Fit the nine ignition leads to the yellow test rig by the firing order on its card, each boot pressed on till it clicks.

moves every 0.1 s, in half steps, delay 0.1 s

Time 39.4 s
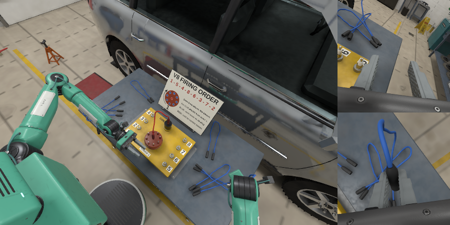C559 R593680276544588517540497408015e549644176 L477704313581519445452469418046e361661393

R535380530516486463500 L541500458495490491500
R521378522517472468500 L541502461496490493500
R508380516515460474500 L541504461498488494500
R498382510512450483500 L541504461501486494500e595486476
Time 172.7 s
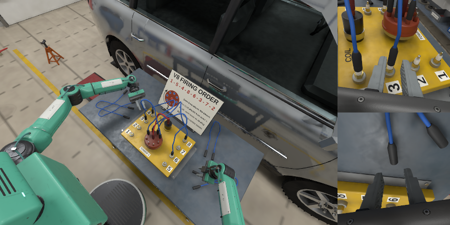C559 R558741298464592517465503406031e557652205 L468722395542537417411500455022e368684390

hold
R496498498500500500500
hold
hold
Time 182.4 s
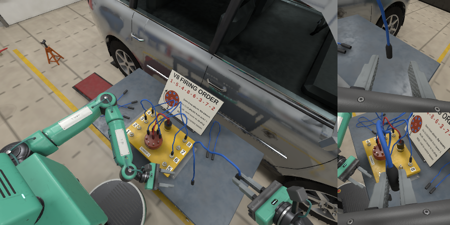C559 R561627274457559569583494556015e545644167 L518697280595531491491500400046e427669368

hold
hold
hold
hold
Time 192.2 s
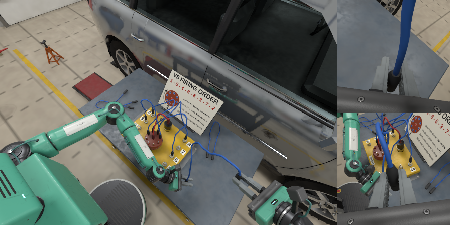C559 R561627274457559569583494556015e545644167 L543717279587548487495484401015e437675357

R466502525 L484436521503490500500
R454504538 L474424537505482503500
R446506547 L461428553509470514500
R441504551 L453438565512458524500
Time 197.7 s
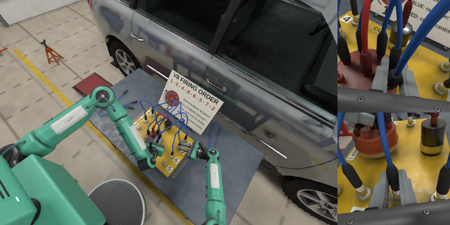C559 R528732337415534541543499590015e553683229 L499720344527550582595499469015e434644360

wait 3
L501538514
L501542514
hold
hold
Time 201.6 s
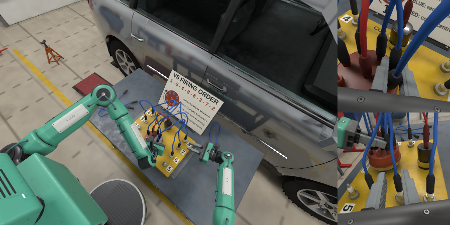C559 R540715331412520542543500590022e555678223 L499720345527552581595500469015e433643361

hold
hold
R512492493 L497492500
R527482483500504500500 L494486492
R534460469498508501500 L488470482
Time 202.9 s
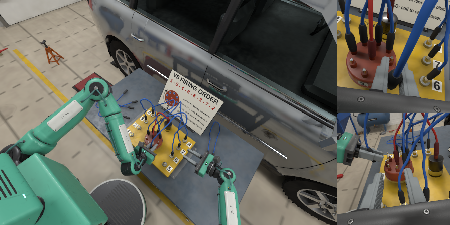C559 R530695312421521557559502581032e555667190 L492712329547555569582500443015e429634362

R399484475502508499500 L484502462495548504500
R397488482502506499500 L486504465497546505500
R397492489502506499500 L489502471497542505500
R399496498500506500500e500498500 L491500479497534505500
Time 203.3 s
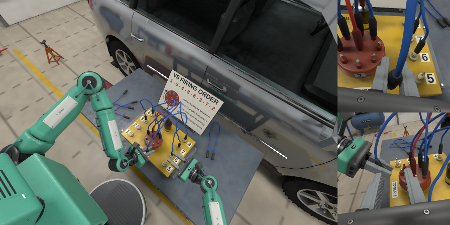C559 R509692307424521562563501577032e552666180 L489712321566559547558501418015e422630367

R406500505500506500500e506496513 L491500486498524504500
R426502511501504502500e509498524 L495502494498512501500
R452504514500504500500e507506528 L497502497
R475502510e505504519
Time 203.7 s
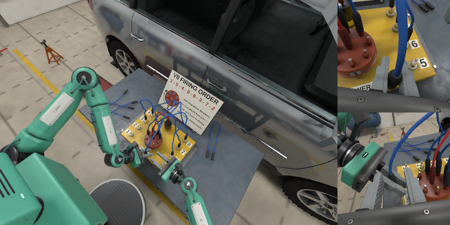C559 R491692308427521565567501574032e553666182 L488713318571562533542501409015e417628370

Re502504509
hold
hold
R488500507495500504490
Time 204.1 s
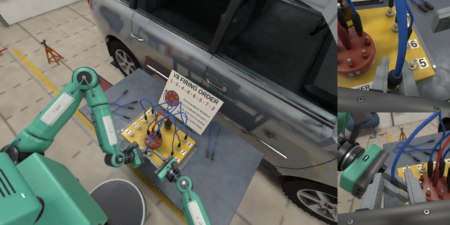C559 R488692309428521566568501574032e553666184 L488713317571562533542500409015e417628370

R477504516491500508500
R468508524491500508500
R463508528
R465508526498500501500
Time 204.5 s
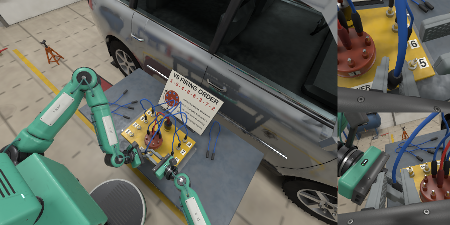C559 R484693312427521565567507574022e555667189 L488713318571562533542500409015e417628370

R471506521
R482502512
hold
R496498498
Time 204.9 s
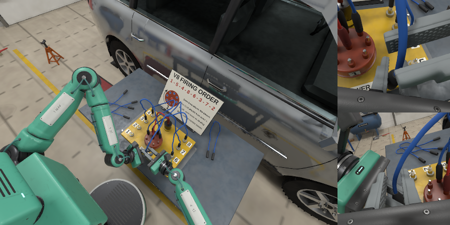C559 R479695317427521565567508574022e556668196 L488713318571562533542500409015e417628370

R496500498500500500478
hold
R497498500
Re501496502
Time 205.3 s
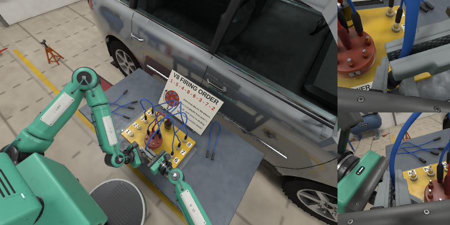C559 R479695316427521565567508574005e556668197 L488713317571562533542500409015e417628370

hold
hold
hold
L496496498502500499517
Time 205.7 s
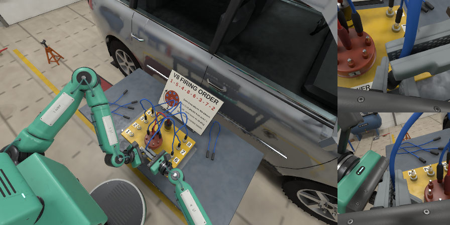C559 R479695316427521565567508574005e556667197 L488713318571562533542500409015e417628370

hold
hold
hold
L496498501
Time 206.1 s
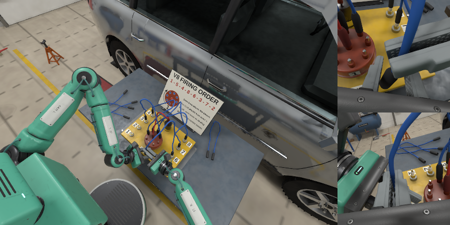C559 R479695316427521565567508574005e556667197 L488713317572561533542501409032e417628370

L487492497
L479486494
L477482491
L478484492
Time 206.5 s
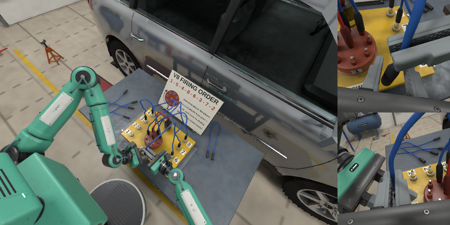C559 R479695316427521565567508574005e556667197 L485711317572561534542501409032e417627370

L485490494
hold
hold
hold
L493500501
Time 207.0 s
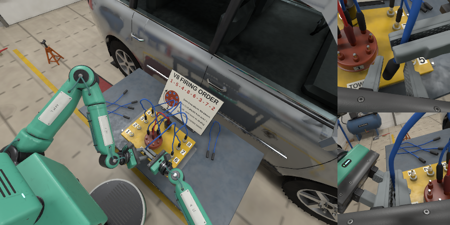C559 R479695316427521565567508574005e556667197 L483709316572561534542501409032e416625370

L488500502500500500468
hold
hold
L496500501500500500500
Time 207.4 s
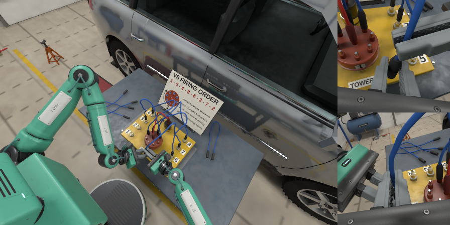C559 R479695316427521565567508574005e556667197 L482710316572561533542501409016e415626370

hold
hold
R497498500500500500525
hold
L497498500
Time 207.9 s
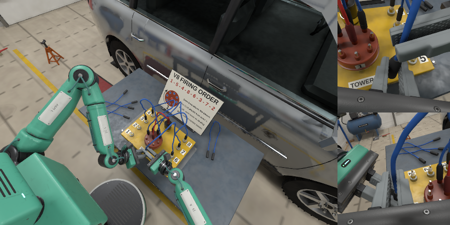C559 R479695317427521565567508574010e556667197 L482710316572561533541501409015e415626370

hold
R499498496
R510496487
R525494474 L497498500
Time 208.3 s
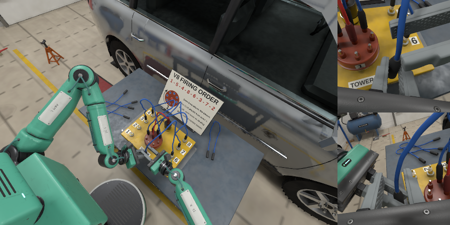C559 R479695316427521565567508574030e556667196 L482710316572561533542501409015e415626370

R547492456499500496500
R562494443498500491500 L498496501
R571494439498500488500e478476420 L504492507502496499500
R571498439498500488500 L510488518500490497500
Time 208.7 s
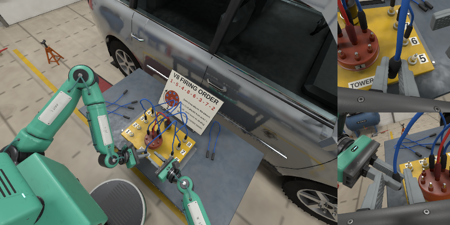C559 R490694306428524565568506573030e553666183 L482709316571561534542501409015e415625370

R572500440497498487500 L520486533502478496500
R567502442497498487500 L530488548502468493500
R553502454498500488500 L536494556505462493500e527506488
R536502468498500491500 L537500560505462493500e533512480
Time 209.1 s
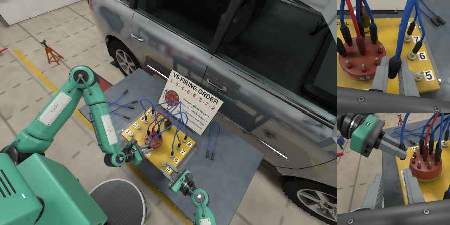C559 R506694294430531564568501574030e547663168 L488707324566559547558500418015e416626369

R516500484 L537508560506464492500
L533514556505468493500
L526518544505478496500
L514518527503488497500
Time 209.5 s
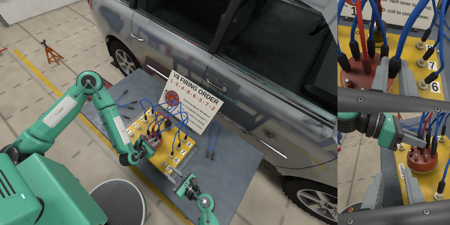C559 R509695291431534564568500574030e545662163 L496709335556554563575500433015e422629366

L505512512
hold
R497498500
hold
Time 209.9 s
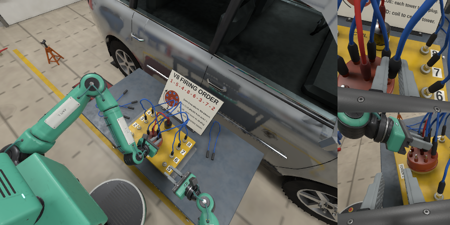C559 R509695291431534564568500574030e545662163 L498712339553553566578500437015e424632366

L498498501
L500506503
L501516504
L500520503
L498518501
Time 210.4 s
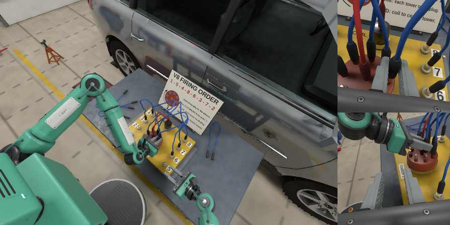C559 R509695291431534564568500574030e545662163 L499714339553553566578500437015e425633366

L496516498
L496516498
L496518501
L497522500
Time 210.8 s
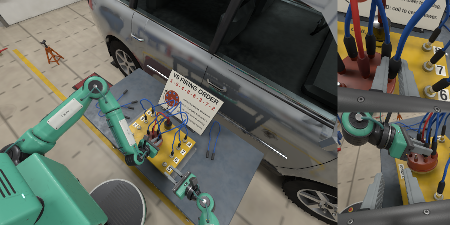C559 R509695291431534564568500574030e545662163 L499718339553553566578500437015e426636366

L497532500
L497530497
L497528497
L497522497
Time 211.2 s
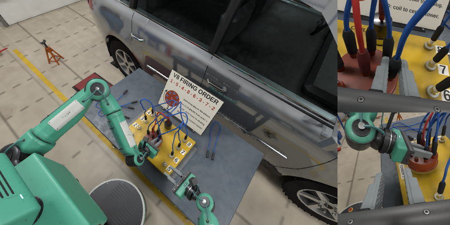C559 R509694291431534564568500574030e545662163 L499721340553551567578500438015e427639366

hold
hold
L497512497
L497502497
L497498497
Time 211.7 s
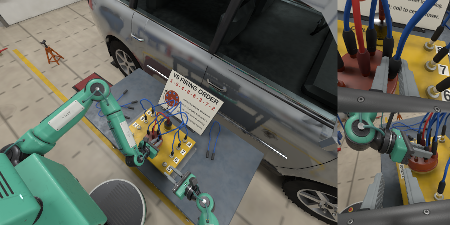C559 R509695291431534564568500574030e545662164 L499721340553551567578500438015e427639365

L497494497
hold
hold
hold
hold
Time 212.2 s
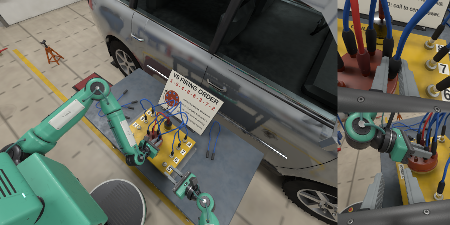C559 R509695291431534564568500574030e545662163 L499721340553553566578500438015e427638366

L499496498499500498510
L499496498500500500509
L496496501498496501500
L496492501497490503500
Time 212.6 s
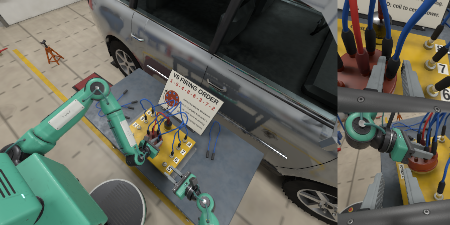C559 R509694291431534564568500574030e545662163 L499721340552553566578501438024e427638366

L497490503493482504500
L498490504491476505500
L497492505491472505500
L498492507489470506500e514506489
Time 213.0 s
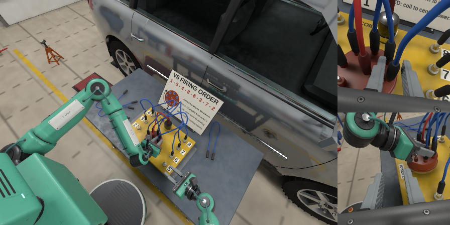C559 R509695291431534564568500574030e545662163 L499719340541558570586500450024e428639365

L498492510490472503500
L497492513491476502500
L500492518494484502500
L505494525
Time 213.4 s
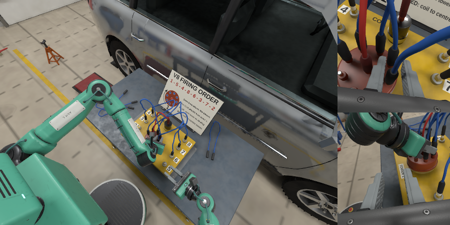C559 R509695291431534564568500574030e545662163 L499718343526564572594500467024e429640364

L506500526500498500500
L503506523
L501504514
hold
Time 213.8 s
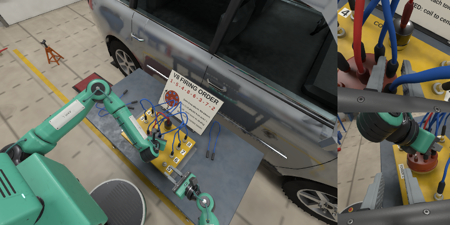C559 R509695291431534564568500574030e545662163 L501718347524565573595500469024e428641365

hold
hold
L496498501500500500476
hold
hold
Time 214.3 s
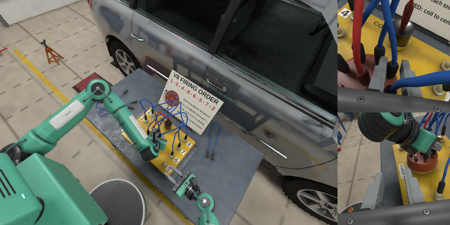C559 R509695291431534564568500574030e545662163 L501718348524565572595500469016e428641366

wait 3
L497498500
L497492500
L497484500
L497476500
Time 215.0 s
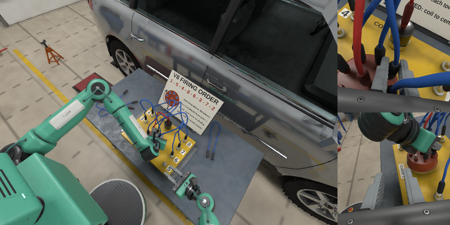C559 R509695291431534564568500574030e545662163 L501718348524565572595500469015e428641366

L497468500
L496468498
L496478498
hold
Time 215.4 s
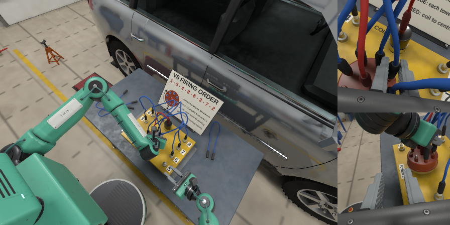C559 R509694291431534564568500574030e545662163 L500713348524565572595500469015e426638366

L498496501
hold
hold
hold
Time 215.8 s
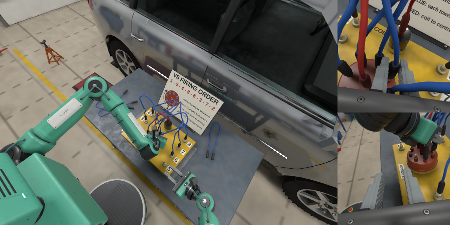C559 R509695291431534564568500574030e545662163 L501712348524565572595500469015e426637366

L496500498505500496500
L495504497509500492500
L495508497509500495500
L496512498
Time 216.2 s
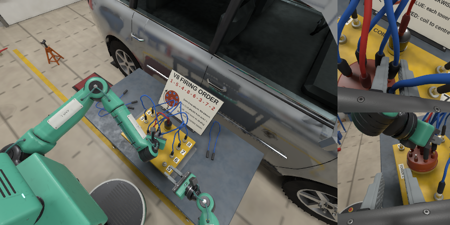C559 R509695291431534564568500574030e545662163 L500713348526561575595498469015e427638365

L497514500
L497516500
L497518500
L496522498
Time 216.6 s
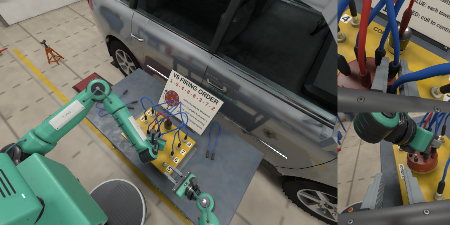C559 R509695291431534564568500574030e545662163 L500716348526560576595499469015e428640365

L496526498
L496530498
L497524500
hold
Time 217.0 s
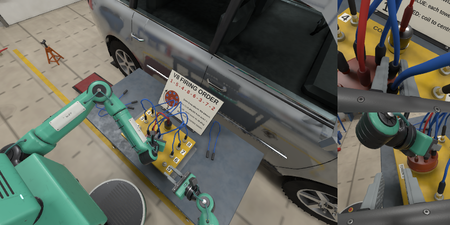C559 R509694291431534564568500574030e545662163 L500718348526558577595498469015e429642364

hold
L497514500
L497504500
L497500500
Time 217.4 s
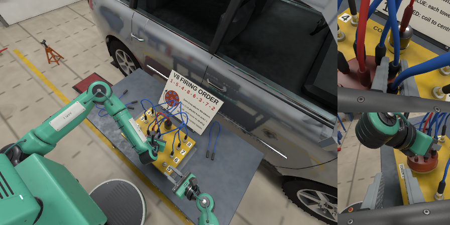C559 R509695291431534564568500574030e545662164 L500718348526559577595499469015e430642364

L496496498
hold
hold
L496496498499500498510
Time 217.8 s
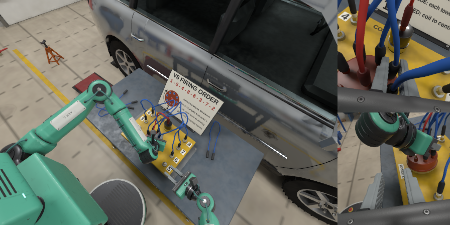C559 R509695291431534564568500574030e545662163 L500718348525560576595499469015e429641365

L496496498499500498507e503492495
L496496498500500500500e505492493
Le503502497
R506498495 L494494492
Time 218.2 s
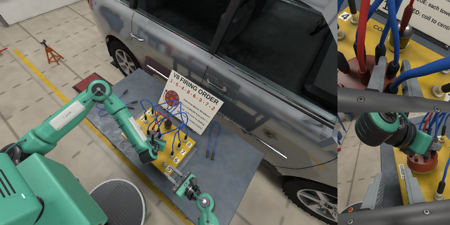C559 R509694291431534564568500574030e545662163 L500718347526560576595499469022e429640364

R521494491499502498500 L491482479
R543498493491508492500 L486470465
R565510503479520481500 L483462454
R583522519471532475500 L482458453
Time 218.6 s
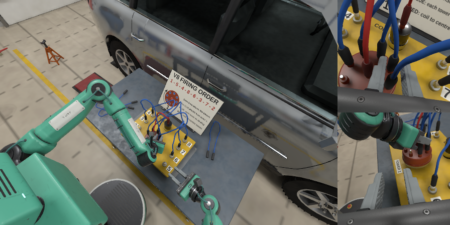C559 R516695290435539565571501571030e544661162 L498714342526560576595499469022e430639363

R591532534467536473500 L483456454
R593538543464536475500 L484454462e506466482
R591542547461536478500 L486454470e505446472
R588544550459536479500e535472583 L491466479e504450473
